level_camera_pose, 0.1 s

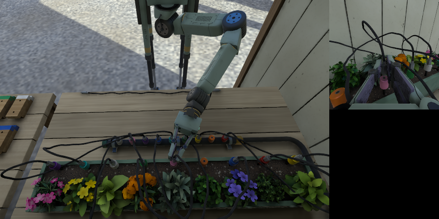R 22 523 174, -39 0 -92, -92 0 39, 12. Base. Camera 716, -2 83 55, 100 2 0
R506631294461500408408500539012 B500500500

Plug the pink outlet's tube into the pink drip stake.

R506633294461500408408500539000
